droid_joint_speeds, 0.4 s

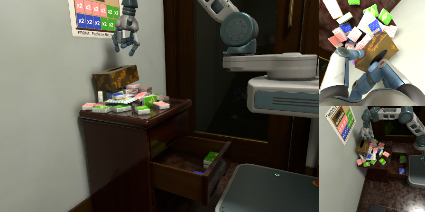R joints -3 2 32 64 1 69 1, 750 17 820, 26 0 -97, 97 -2 26, 63, tips 0 -41 158, -23 0 97, 0 41 158, 15 0 130. Torso joints 354. Base. Camera 45 853 793, 52 -83 -23, -85 -52 -4

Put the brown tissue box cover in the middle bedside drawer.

[0.00, 0.00, 0.09, 0.00, 0.01, -0.09, 0.01, 0.61, 0.000, 0.000, 0.000, 0.000, 0.000, 0.000, 0.000, 0.000, 0.000, 0.000, 0.000, 0.000, 0.000, 0.000, 0.000, 0.000]
